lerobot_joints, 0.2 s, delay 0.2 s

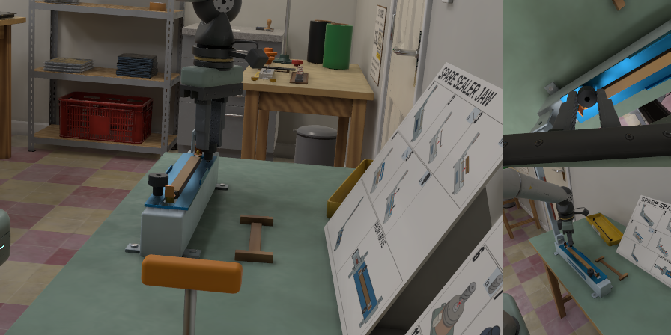R joints -6 14 16 105 -4 62 52, 476 153 100, 0 0 -100, -47 -88 0, 25. Torso joints 369. Base. Camera 624 -1091 360, -6 97 -23, 99 8 7
{"j1.pos": -5.6, "j2.pos": 14.0, "j3.pos": 16.2, "j4.pos": 104.5, "j5.pos": -4.3, "j6.pos": 61.9, "j7.pos": 51.6, "grip.pos": 23, "t1.pos": 368.6, "forward.pos": 0.0, "left.pos": 0.0, "turn_left.pos": 0.0}

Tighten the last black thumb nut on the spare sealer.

{"j1.pos": -7.9, "j2.pos": 14.0, "j3.pos": 13.5, "j4.pos": 104.3, "j5.pos": -3.5, "j6.pos": 62.0, "j7.pos": 69.2, "grip.pos": 0, "t1.pos": 368.6, "forward.pos": -0.1, "left.pos": 0.0, "turn_left.pos": 0.0}
